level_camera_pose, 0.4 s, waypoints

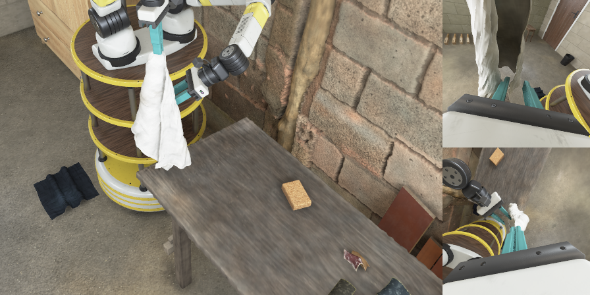R -153 819 1159, 4 100 -6, -26 -4 -96, 2. L -142 1058 1209, -82 56 -13, -16 0 99, 35. Camera 1379, 2 73 69, 100 -3 0
R462705540504600494474496404002 L464764552418556487484500599035

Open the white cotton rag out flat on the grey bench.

R462705540504600494474496404000 L464766552418556487485500599031
